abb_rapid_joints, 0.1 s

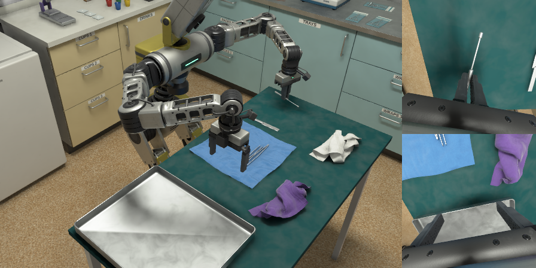R joints 101 47 -86 84 97 -103 -51, 494 -270 182, 0 0 -100, 100 -2 0, 110. L joints 89 79 -92 119 89 -88 24, 359 343 57, 0 0 -100, -27 -96 0, 8. Torso joints 365. Base. Camera 1016 -1039 1003, -50 61 -62, 77 64 1
T_ROB_R: MoveAbsJ [101.4,47.3,-85.8,84.3,96.6,-103.4,-50.9], vmax, fine, tool0;
T_ROB_R: g_MoveTo 110.0;
T_ROB_L: MoveAbsJ [89.1,79.3,-91.6,119.0,88.5,-88.0,23.8], vmax, fine, tool0;
T_ROB_L: g_MoveTo 7.8;
Set_torso [364.9];
Set_base [0.0,0.0,0.0];

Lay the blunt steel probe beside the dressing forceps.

T_ROB_R: MoveAbsJ [101.3,47.3,-85.8,84.4,96.6,-103.4,-50.9], vmax, fine, tool0;
T_ROB_L: MoveAbsJ [88.3,72.4,-90.8,119.0,88.2,-88.2,22.2], vmax, fine, tool0;
T_ROB_L: g_MoveTo 5.9;
